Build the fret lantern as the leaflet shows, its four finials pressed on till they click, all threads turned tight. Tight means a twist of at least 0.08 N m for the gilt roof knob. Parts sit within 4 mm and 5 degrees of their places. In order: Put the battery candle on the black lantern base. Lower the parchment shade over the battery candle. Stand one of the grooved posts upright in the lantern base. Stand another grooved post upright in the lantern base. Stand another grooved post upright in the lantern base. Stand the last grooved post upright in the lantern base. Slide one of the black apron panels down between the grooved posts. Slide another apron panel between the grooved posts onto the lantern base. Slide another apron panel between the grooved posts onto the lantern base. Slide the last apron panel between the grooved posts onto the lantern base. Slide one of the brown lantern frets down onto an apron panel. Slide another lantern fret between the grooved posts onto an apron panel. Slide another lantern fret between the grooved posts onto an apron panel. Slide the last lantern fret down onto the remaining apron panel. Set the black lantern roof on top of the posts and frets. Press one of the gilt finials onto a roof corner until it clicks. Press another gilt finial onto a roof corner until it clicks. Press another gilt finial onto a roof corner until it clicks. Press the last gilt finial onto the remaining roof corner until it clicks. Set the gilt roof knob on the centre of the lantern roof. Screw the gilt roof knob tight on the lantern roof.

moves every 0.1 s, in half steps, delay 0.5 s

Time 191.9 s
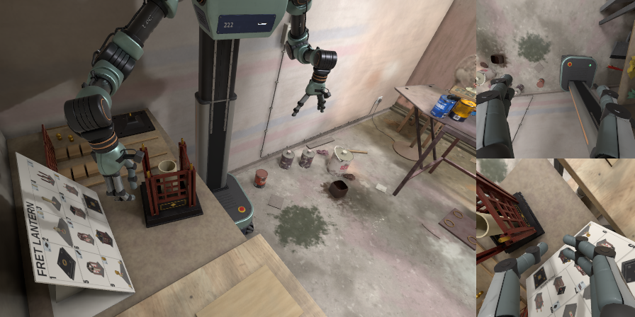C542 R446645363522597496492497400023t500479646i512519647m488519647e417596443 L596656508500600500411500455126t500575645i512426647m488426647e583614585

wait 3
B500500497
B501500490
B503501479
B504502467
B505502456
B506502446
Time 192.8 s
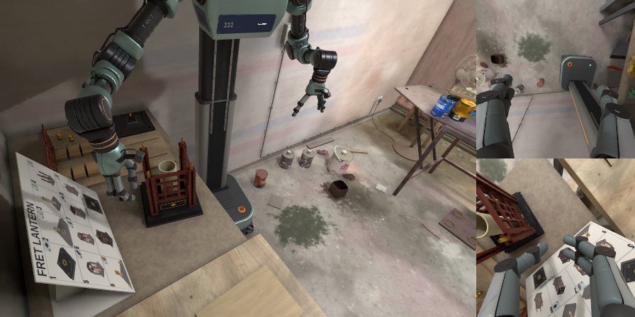C542 R446645363522598495492497400023t500479646i512519647m488519647e417596443 L596656508500600500411500455126t500575645i512426647m488426647e583614585

B507502439
B508502433
B509502426
B509503422
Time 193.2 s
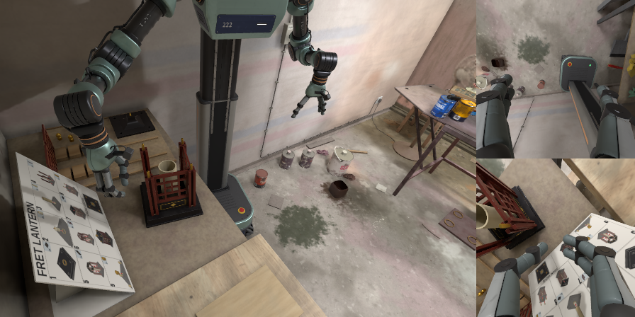C542 R437645366521598494486497401023t500479646i512519647m488519647e413596447 L595656502500600500408500460126t500575645i512426647m488426647e587614579

B509503419
B509502422
B510502423
B509503427
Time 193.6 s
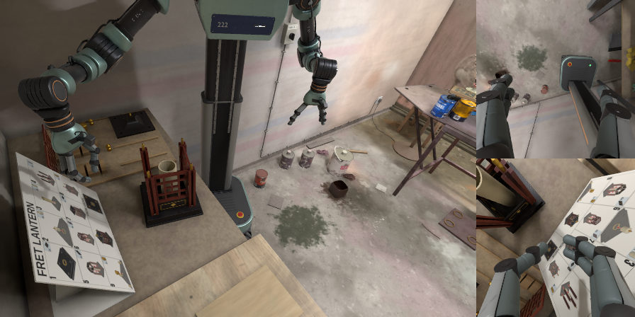C542 R410645377520598490469497405023t500479646i512519647m488519647e401596462 L589656484500600500403500477126t500575645i512426647m488426647e595614561

B508503430
B507502437
B506502444
B505501454
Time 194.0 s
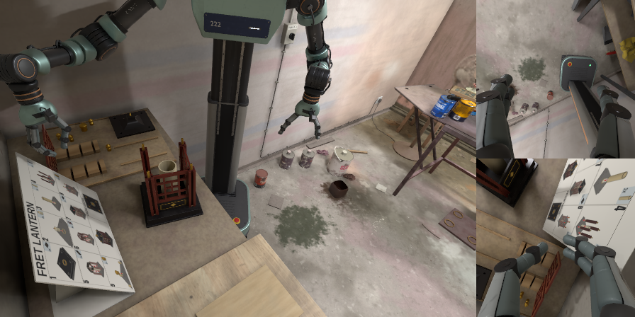C542 R378645400517598486447497415023t500479646i512519647m488519647e389596485 L577656461500600500400500501126t500575645i512426647m488426647e601614535

B504501464
B503501475
B502501487
hold
